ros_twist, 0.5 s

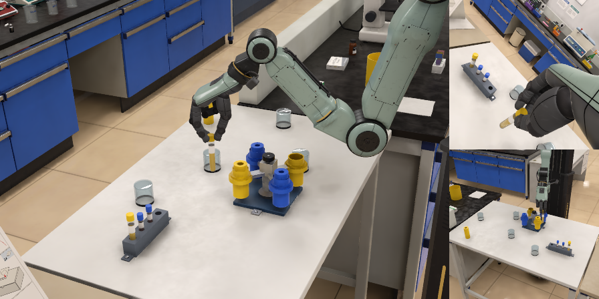R 433 353 1063, 1 1 -100, 76 64 1, 9, tips 19 43 149, 31 70 150, 8 71 150, -13 51 67. Base. Camera -667 1249 1755, 68 -58 -46, -66 -75 -3

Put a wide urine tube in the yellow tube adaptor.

twist: {linear: {x: -0.042, y: -0.133, z: 0.018}, angular: {x: 0.00, y: 0.00, z: 0.00}}
gripper: {position: 0.000}
thumb: {thumb_x: 0.000, thumb_y: 0.000, thumb_z: 0.000}
index: {index_x: 0.000, index_y: 0.000, index_z: 0.000}
middle: {middle_x: 0.000, middle_y: 0.000, middle_z: 0.000}
ring: {ring_x: 0.000, ring_y: 0.000, ring_z: 0.000}
cmd_vel: {linear: {x: 0.000, y: 0.000}, angular: {z: 0.000}}
